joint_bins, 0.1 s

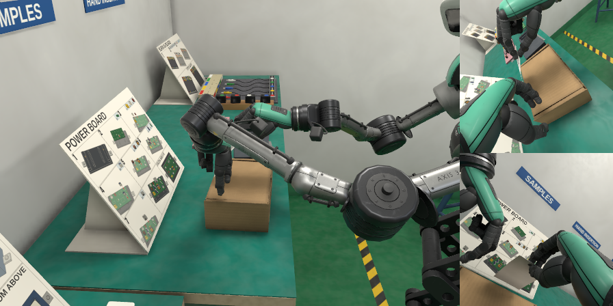R joints 57 3 -55 98 -21 -65 53, 619 117 192, 71 14 -69, 67 16 72, 0, tips 15 41 123, 24 52 125, 6 52 125, -10 43 56, -22 41 51. L joints 79 41 -45 65 94 -90 -57, 609 253 138, 0 0 -100, -26 96 0, 36, tips 15 -21 124, 23 -72 125, 7 -73 125, -10 -40 66, -21 -39 60. Torso joints 205. Base. Camera 292 969 571, 35 -84 -42, -93 -37 -3

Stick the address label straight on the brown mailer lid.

126 129 127 128 126 129 129 0 128 128 128 128 128 128 128 128 128 128 128 128 128 128 128 128 128 128 128 128 128 128 96 128 128 128 128 128 128 128 128 128 128 128 128 128 128 128 128 128 128 128
